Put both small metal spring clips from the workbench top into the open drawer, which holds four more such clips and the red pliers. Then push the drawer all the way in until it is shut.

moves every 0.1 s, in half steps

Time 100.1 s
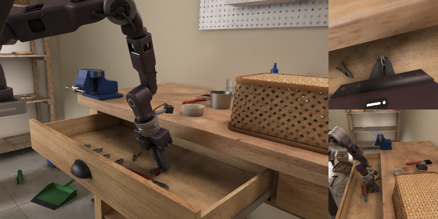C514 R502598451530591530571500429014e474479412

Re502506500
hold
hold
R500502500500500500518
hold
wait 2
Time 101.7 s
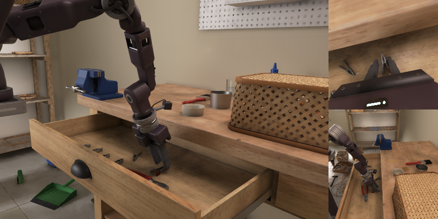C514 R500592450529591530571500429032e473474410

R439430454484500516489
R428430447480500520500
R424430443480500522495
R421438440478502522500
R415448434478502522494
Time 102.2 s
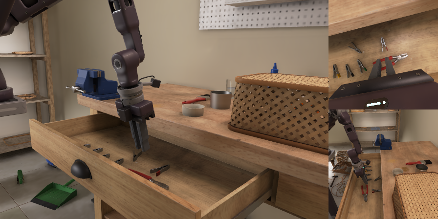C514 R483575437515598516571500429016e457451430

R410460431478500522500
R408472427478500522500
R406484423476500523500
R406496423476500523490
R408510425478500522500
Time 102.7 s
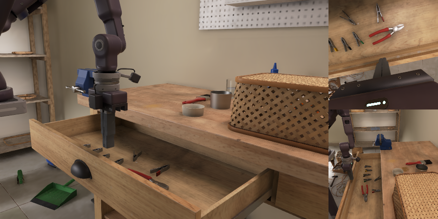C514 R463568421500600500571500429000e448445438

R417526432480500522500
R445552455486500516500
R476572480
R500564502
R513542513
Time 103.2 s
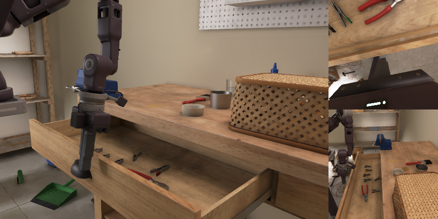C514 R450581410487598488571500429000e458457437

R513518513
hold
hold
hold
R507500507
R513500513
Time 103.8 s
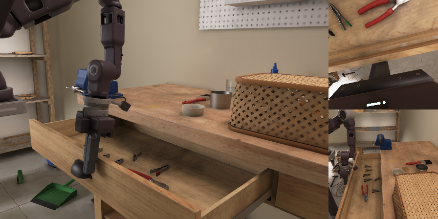C514 R452583412488598488571500429000e459459440

R518500516502500498500
R524502522504500496500
R529502527505500493500
R529502527507500491500
R529502527509500489500
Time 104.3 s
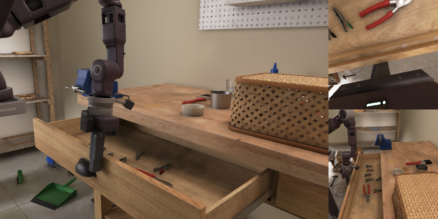C514 R455583415491599491570500429000e458459439

R531502529511500489500
R536502535513500489500
R542504542514500484500
R551504551520500480500
R558506556524500475500e531508386
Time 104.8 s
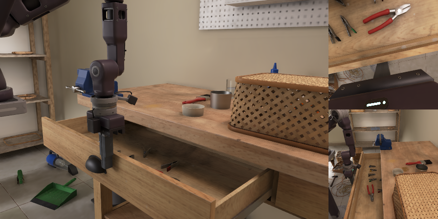C514 R463584423503600503570500429000e462456425

R563506562527498473500e533526370
R565506564529498471500
R565504566531500471500
R567504566531500471500
R569504565529500469500e520564442
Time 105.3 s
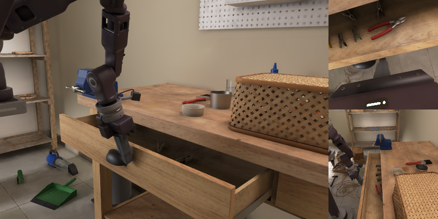C514 R476585436525593525570500429000e469467397

R567504564529500469500e519562468
R567502566529500471500e518562480
R569502565531500471500e517564486
R569502565529498469500e516566498
R567502564529500469500e515566507
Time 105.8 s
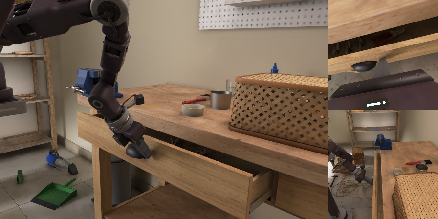C514 R491586451546576546571500429000e473482391

R567502564529500471500e514568515
R569502565529500471500e513566525
R567502564525500473500e512558539
R562500560520500478500e509546549
R556500555514500484500e507530546
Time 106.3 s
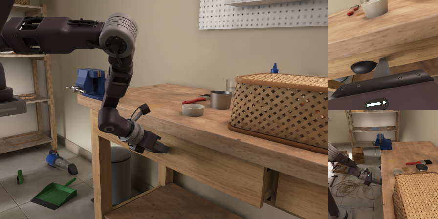C514 R504587464560552561571501429000e476497397

R549500547509500491500e504518538
R538498538504500496500e503508528
R529498529
R520498520
hold
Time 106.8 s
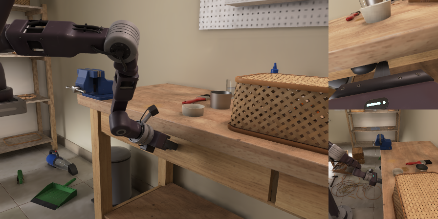C514 R511587471562548562571501429000e477499402

hold
R500496500
R486494485502500498510
R460492462500500498508
R440488440500500500540e497484474
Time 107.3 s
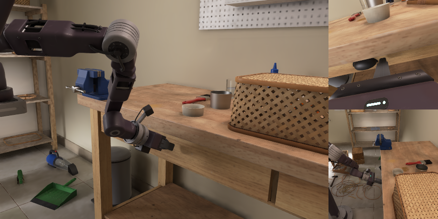C514 R506586466563547562571500429001e476499399

R428480429500500500540e499474486
R428478427500500500540e497476490
R437480438500500500540e497484494
R453484455500500500540e500490500
R473490475500500500536e500496502
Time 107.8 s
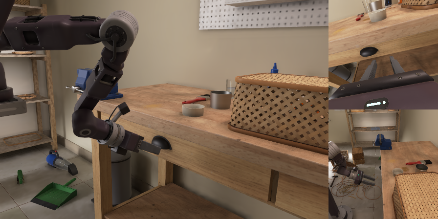C514 R491581451562547562571500429048e476494397

Re500500502
hold
hold
hold
hold
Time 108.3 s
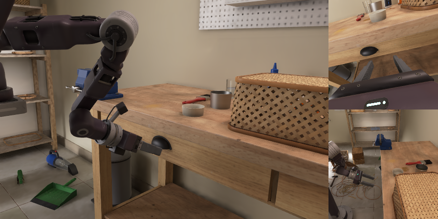C514 R491581451562547562571500429070e476494397

hold
hold
hold
hold
hold
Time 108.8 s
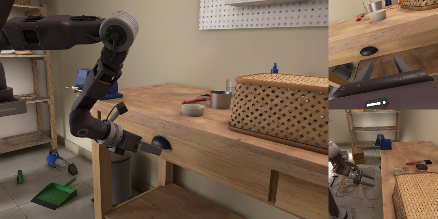C514 R491581451562547562571500429070e476494397

done
